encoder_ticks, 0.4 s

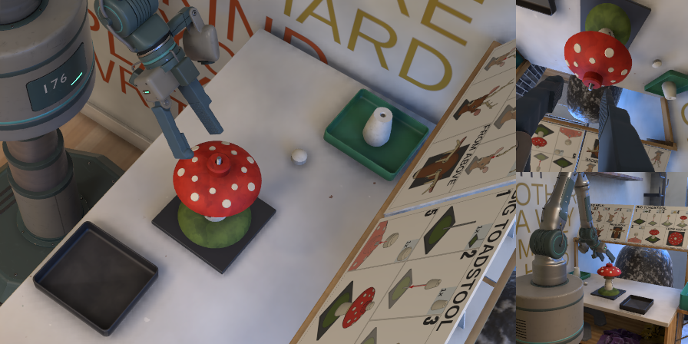R joints -4 21 145 0 -31 0, 518 32 236, 70 4 -71, -6 100 0, 60. Torso joints 318. Camera 997 -574 1317, -29 46 -84, 77 63 8
2005,2289,3695,2052,1701,2046,60,318

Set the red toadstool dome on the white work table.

2003,2347,3658,2054,1675,2046,60,318
